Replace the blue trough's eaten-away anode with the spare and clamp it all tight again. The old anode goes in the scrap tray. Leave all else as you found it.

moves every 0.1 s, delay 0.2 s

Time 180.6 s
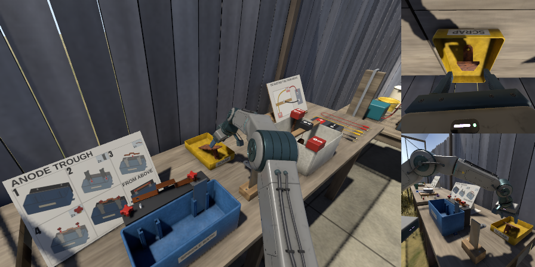C533 R523635448472587540428509431074e543567338

R526460461496464479500
R530472454495463480462e512476479
R533486449494463482500
R535497446493464485500
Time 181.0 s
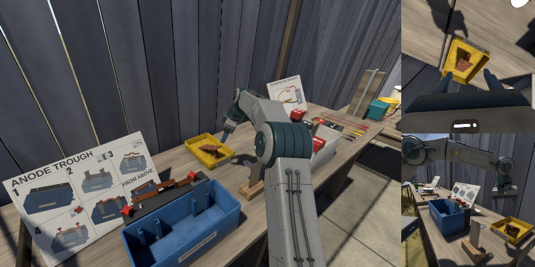C533 R533619432482595526473520406072e545558330

R536502445492465486500
R535504445491465488500
R535504445491465490500
R531504451491469492500
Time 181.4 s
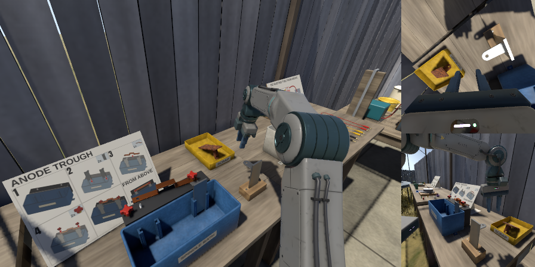C533 R547619411493599510525511404036e550547318

R524503461492476494500
R515503475494485496500
R508502489497493498500
R502501497
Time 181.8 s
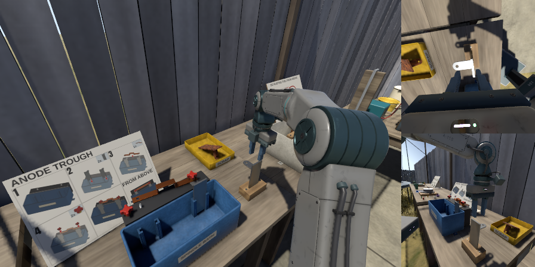C533 R557620395501600499556499417036e553542310

hold
hold
hold
hold
R500501500
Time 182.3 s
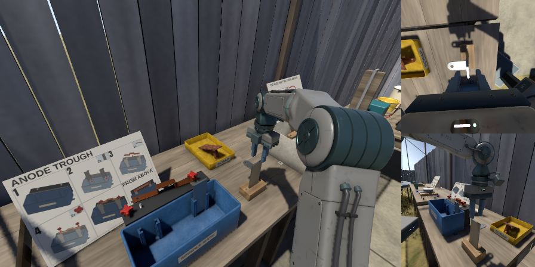C533 R557620394501600498558498418036e553542309

hold
hold
hold
R500511500500500500492
R500522500
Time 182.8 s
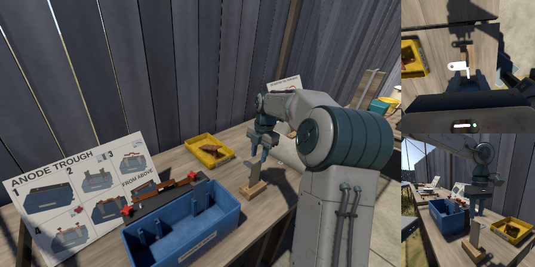C533 R557620394501600498558498418036e553542310

R500527500
R500523500
R500515500500501500500
R500508500500501500472
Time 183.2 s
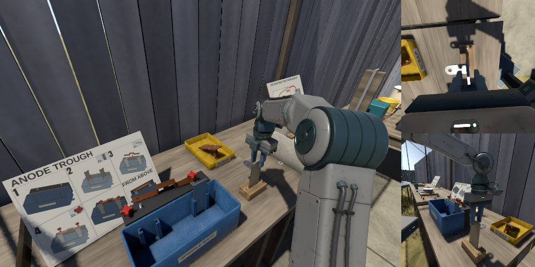C533 R557630394501600498558498418028e553543312

hold
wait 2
R500498500
R500488500
R500475500
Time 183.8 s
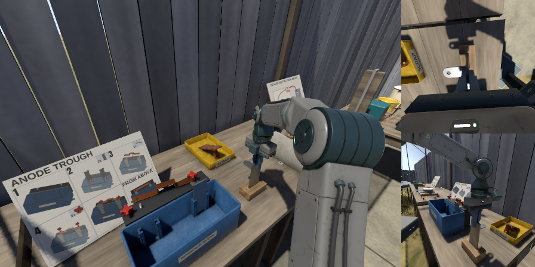C533 R557631394501600498557498418006e553544312

R499462500
R497455500
R494448498
R491441496
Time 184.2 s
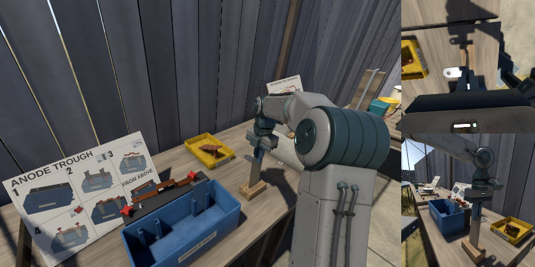C533 R557619394501600498557497418006e552542309

R486437493
R481439491
R470449484
R460461477
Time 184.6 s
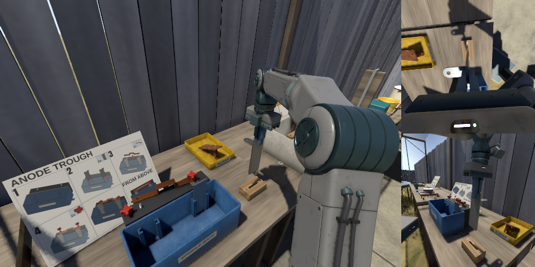C533 R551595391501600498557498418006e549538305

R450476470
R446488467
R444496466
R444497466501499501500
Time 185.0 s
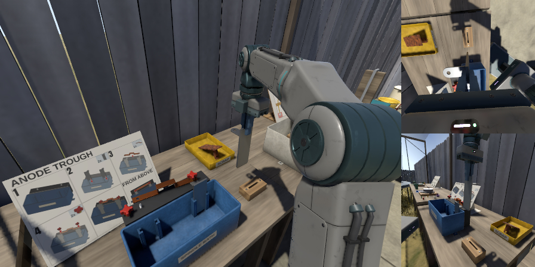C533 R533584380501600498557498418006e542533294

R445497466
R445497466
R445498466
R444498466500500500500
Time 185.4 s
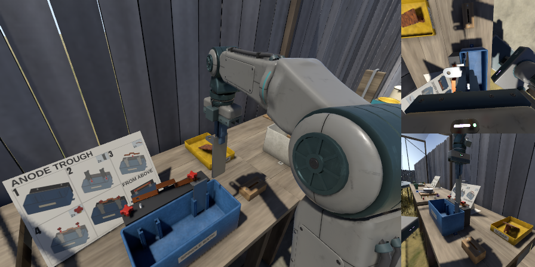C533 R510583367501600499558499418006e537530284

R445497466
R445497467
R445498467
R445498466
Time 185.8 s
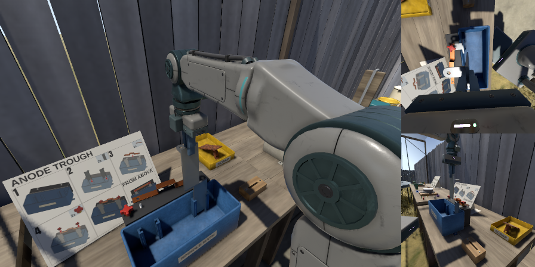C533 R487583353501600499558499418006e533529279

R446500467501500501500
R450504470
R464519479e493502509
R480532490
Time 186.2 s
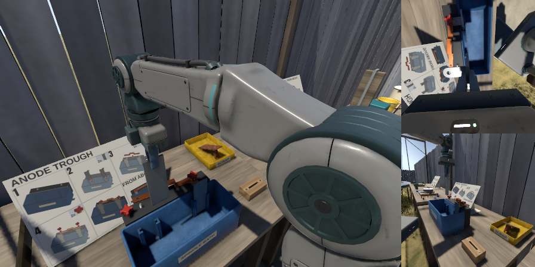C533 R465584340500600500558500418006e529529279

R494537499500500500500
R498533500
R500527500
R501522501
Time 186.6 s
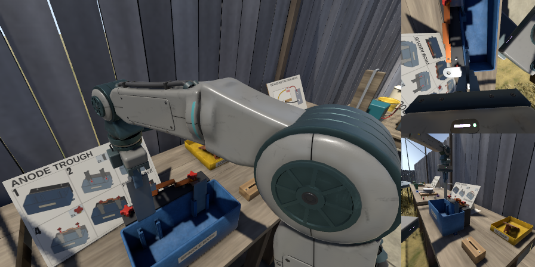C533 R459598337500600500558500418006e528530282

R501513501
hold
hold
hold
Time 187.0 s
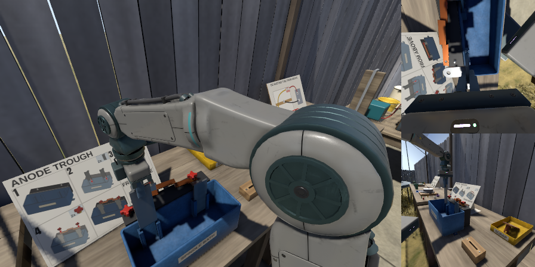C533 R459605337500600500558500418006e527531284

hold
R499500500
R498502500
R499504500
R500506500
R501507500
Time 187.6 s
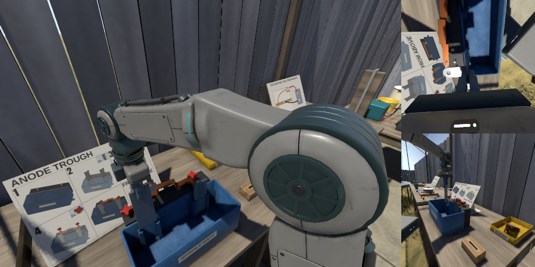C533 R459606337500600500558500418006e527531284

R500507500
R500504500
hold
hold
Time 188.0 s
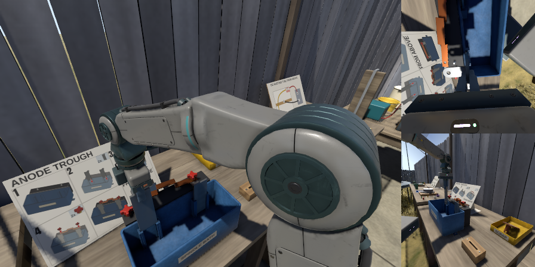C533 R459609338500600500558500418006e527531285

hold
R500507499
R500516499
R500524500
R501525500
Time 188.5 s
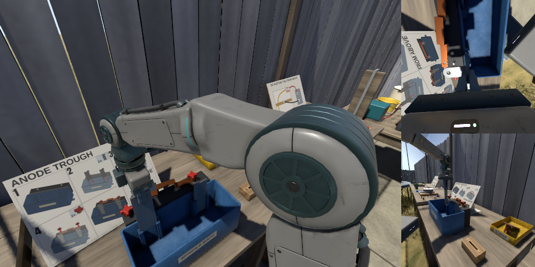C533 R459613337500600500558500418006e526531286

R501523499
R501518499
R500509500
R500503500
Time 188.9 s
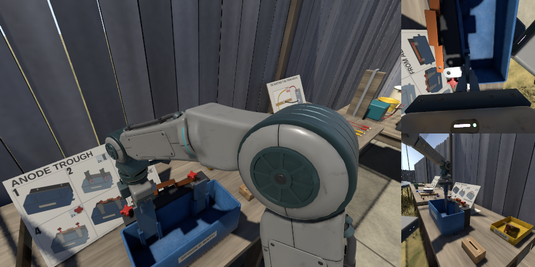C533 R459623337500600500558500418006e525532289

hold
hold
hold
hold
R501499500
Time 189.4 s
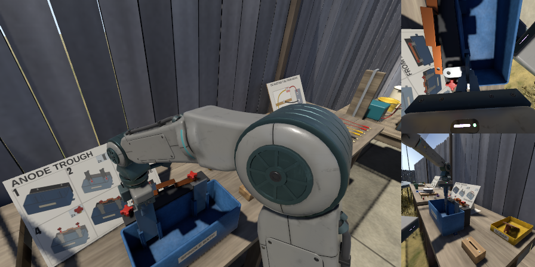C533 R459624337500600500558500418006e525533289

R502500500
R502501500
R501502501
R501503501
R501503501
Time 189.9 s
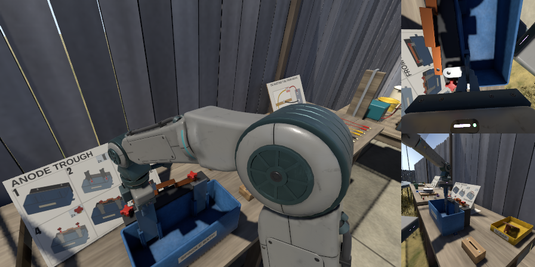C533 R459625338500600500558500418006e525533290

R501504500
R501505499
hold
hold
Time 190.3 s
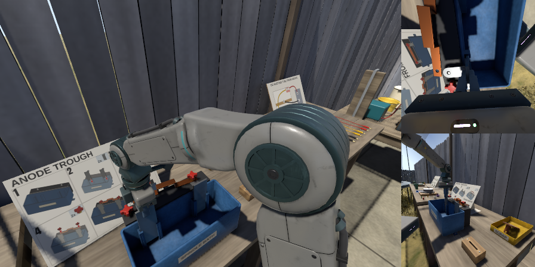C533 R459627338500600500558500418006e525533290

R500498500
hold
R500499500
R501502500
R501504500
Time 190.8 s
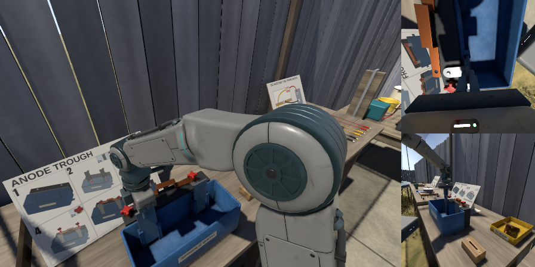C533 R459627338500600500558500418006e524533291

R501504500
R500504500500500500524
hold
hold
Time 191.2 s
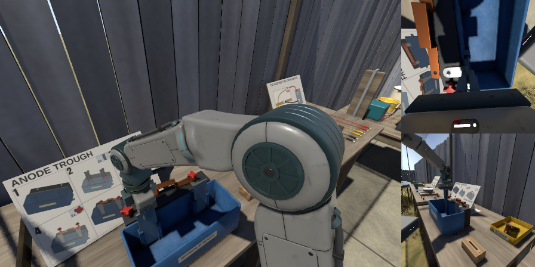C533 R459629338500600500558500418006e524533291

hold
R501498500
R501486500
R501475503500500500512
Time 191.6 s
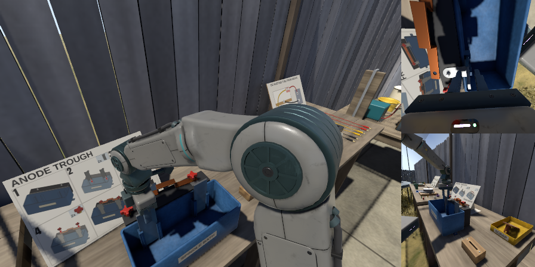C533 R459630338500600500558500418030e524533291

R505475518499503502500
R509485536497507505500
R513497551495510507500
R514503553495510508500
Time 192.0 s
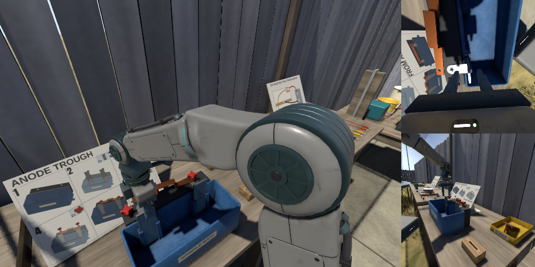C533 R460621343498600499556501417042e526533292

R512505545496508506500
R509503533498506504500
R504501517499503503500
R502501506
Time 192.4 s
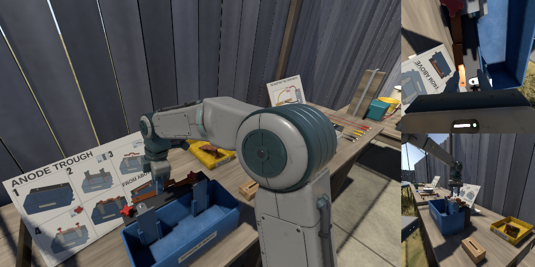C533 R465622362488599493545500411042e527538303

hold
R500500500
R500501500
R499506500
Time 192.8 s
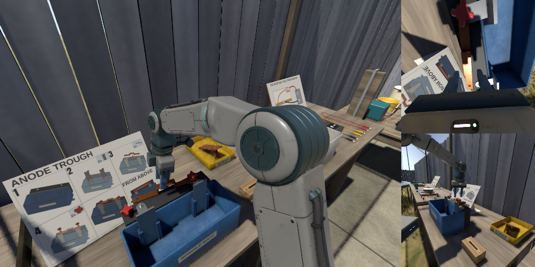C533 R466623365486599493543500410042e528538304

R498513499
R497515499e500504507
R498513499
R499508500
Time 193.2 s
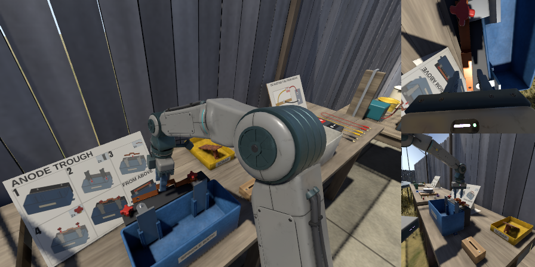C533 R465627364486599493543500410042e528539306

R499504500
hold
hold
R501500500500501500460
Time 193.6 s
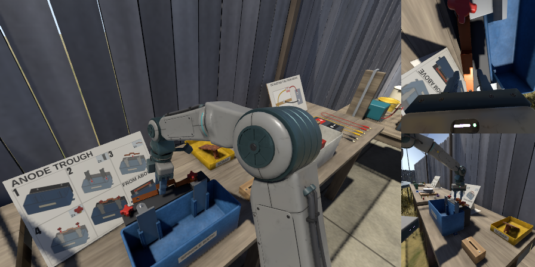C533 R465629364486599493543500410042e527540307

R500500500500501500460
R500500500500500500467
hold
R500499500
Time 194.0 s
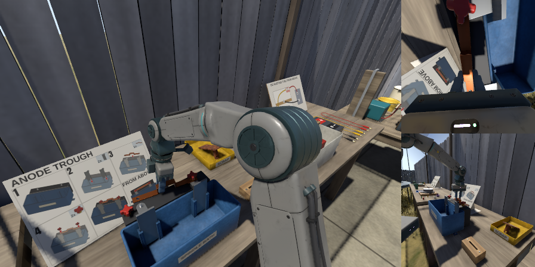C533 R465629364486599493543500410022e527540307

R500496499499500502500
R500493499498500505500
R502492498497499506500
R502493497497497505500
R504495495498494503500
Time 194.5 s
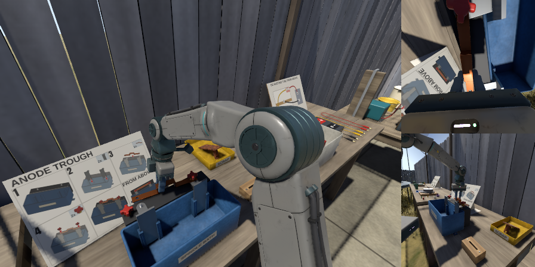C533 R465627364482598492543500410022e529539306

R505497492499491501500
R506498491500489500500
R506499491500489500500
R504499494500493500500
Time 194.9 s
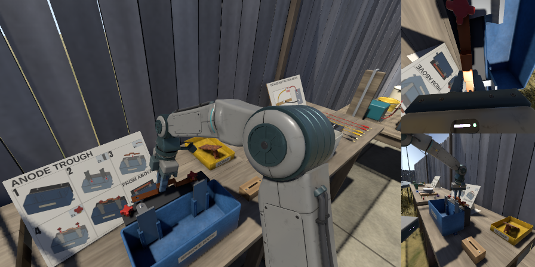C533 R467626362479597488551500414022e531539305

hold
hold
hold
hold
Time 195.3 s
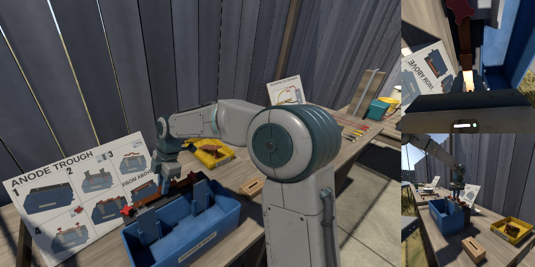C533 R468626360480597486558500418022e532538305

R500500500501499499500
R500501500502499498500
R500503500502500497500
R500504499502500497500
R500505499502500497500
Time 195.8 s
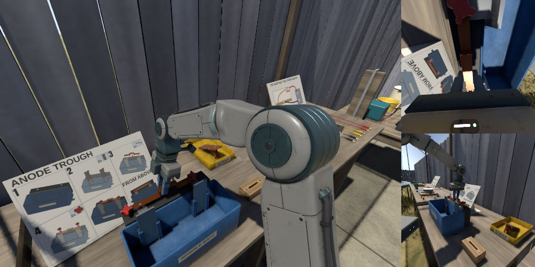C533 R468627360483598488558500419022e531538304

R500503499502500498500
R500501500
hold
hold
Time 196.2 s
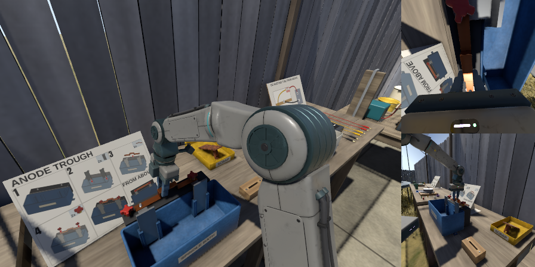C533 R468628360485598490558500419022e530538304

R500500500500500500520
hold
hold
hold
R501492501
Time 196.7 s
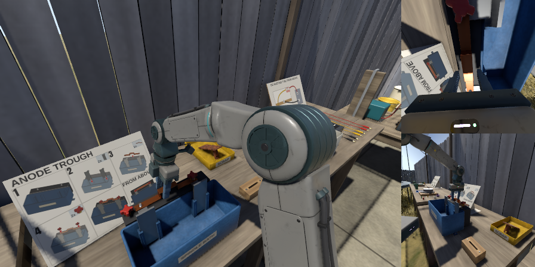C533 R468628359486598490558500419042e530538304

R503479502
R501474501502489500514
R495480496505470501500
R488491492507454502500
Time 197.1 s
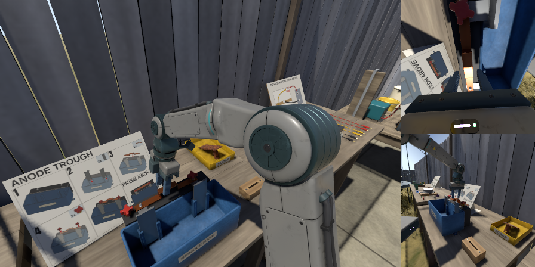C533 R468622360486599490562501421051e530537302

R485498489508446503500e503502505
R484501488508443503500e503504508
R484502488507442502500
R483501487507442501500
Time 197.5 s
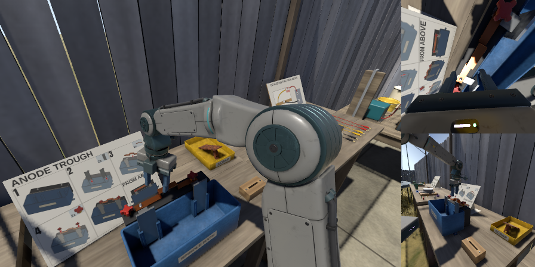C533 R463620356489599493598509482056e531538303

R483501487507442501500
R483501488506441501500
R484502488505441501500e500508515
R483502488504441500500e500510517
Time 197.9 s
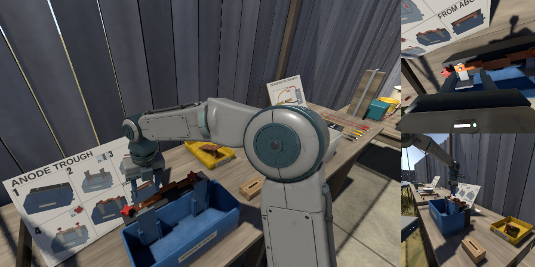C533 R456620351493600495579508560056e531540307

R484502488504442500500e498511516
R483501487504442500500e496512516
R483501487504441499500
R485501489503445499500
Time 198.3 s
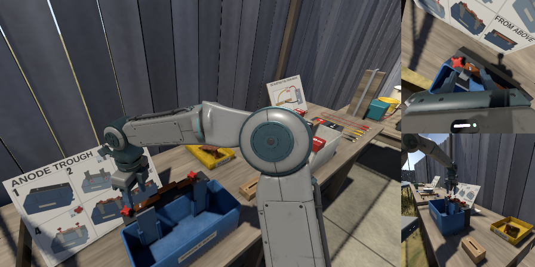C533 R449621346497600497509503600056e530544313

R486502490502452499500
R491501493501467499500
R495500496501484499500
hold
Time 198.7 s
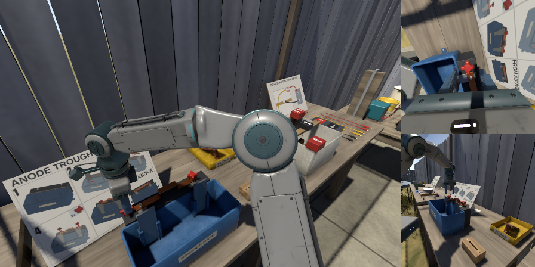C533 R444622342500600500445500584056e527548319

R501500500500500500500
hold
R501504500500502500500
R501512500500506500500
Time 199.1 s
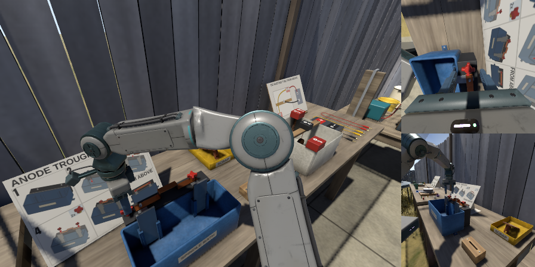C533 R443622342500600500442500581056e527549319

R502518501500509500500
R502518501500509500500
R502513500500507500500
R501507500
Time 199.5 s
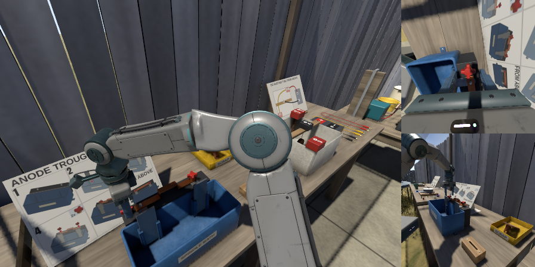C533 R444628342500600500450500587056e526549319

R501503500500502500500
R500501500
hold
hold
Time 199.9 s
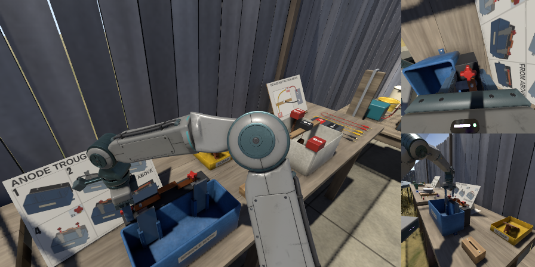C533 R444630342500600500454500589056e526549320

R500500500500500500460
R500500500500500500460
R500500500500500500460
R500500500500500501490
R501494500500500501490
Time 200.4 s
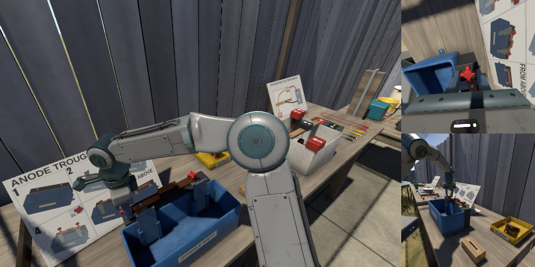C533 R444630342500600500454500589037e526549320

R502484501500500500490e504498499
R506481505
R514489511
R518497514
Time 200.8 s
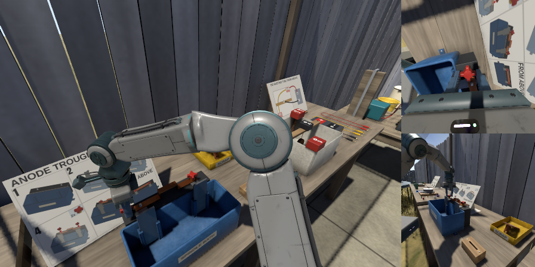C533 R445626342500600500454500589037e528548319

R518501514
R513502510
R507502505
hold
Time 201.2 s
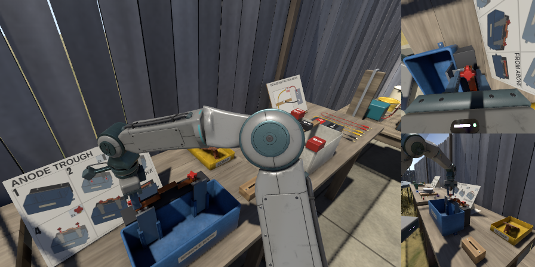C533 R451625347500600500454500589037e533548319

hold
hold
R501501501
R501502501
R501503501
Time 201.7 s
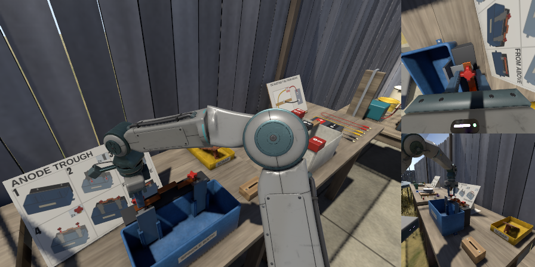C533 R452625348500600500454500589037e533548319

R500503500
R500504500
R500504500500503500500
R500503500500521501500
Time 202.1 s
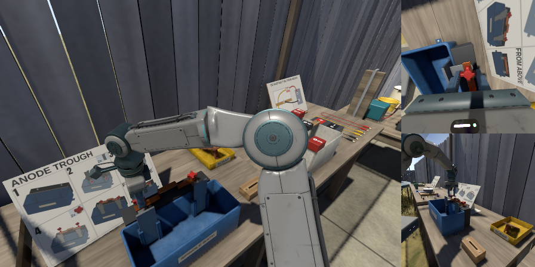C533 R452626348500600500454500589037e533548320

R500502500500542500500
R500502500500553500500
R500502500500556500500e491491485
R500502500500556500500
